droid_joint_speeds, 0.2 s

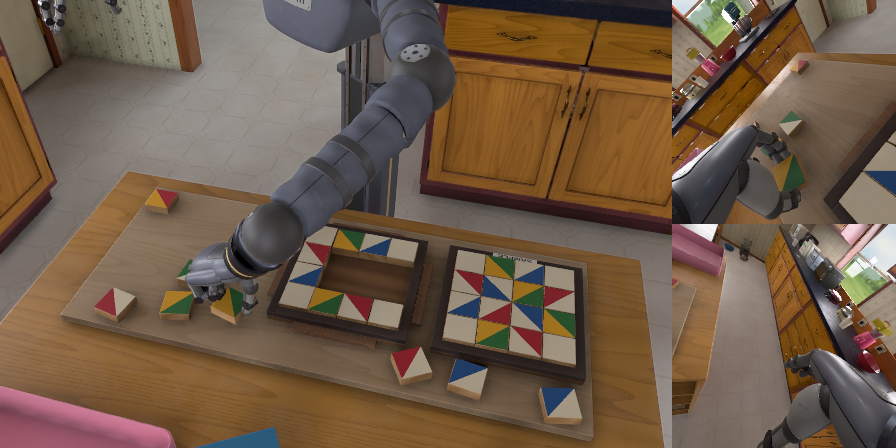R joints 101 49 -79 124 71 -92 73, 485 -158 263, 0 0 -100, 100 0 0, 96, tips 15 -12 123, 21 106 124, 4 106 125, -13 107 122, -28 104 102. L joints 86 54 -103 50 137 -72 -89, 594 426 58, 0 1 -100, -29 96 1, 40, tips 15 -19 124, 24 -74 125, 6 -73 125, -9 -40 61, -21 -39 55. Torso joints 758. Base. Camera 873 974 754, -49 -55 -68, -75 67 0

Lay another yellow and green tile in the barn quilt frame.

[0.00, -0.01, 0.00, 0.00, 0.00, 0.00, 0.00, 0.00, 0.000, 0.000, 0.000, 0.000, 0.000, 0.000, 0.000, 0.000, 0.000, 0.000, 0.000, 0.000, 0.000, 0.000, 0.000, 0.18, 0.43, 0.02, 0.51, -0.14, 0.05, 0.31, 0.74, -0.001, 0.015, 0.003, 0.002, -0.008, 0.002, 0.002, -0.005, 0.004, -0.002, -0.002, -0.008, -0.001, 0.000, -0.006, 0.000, 0.000, 0.000, 0.00]
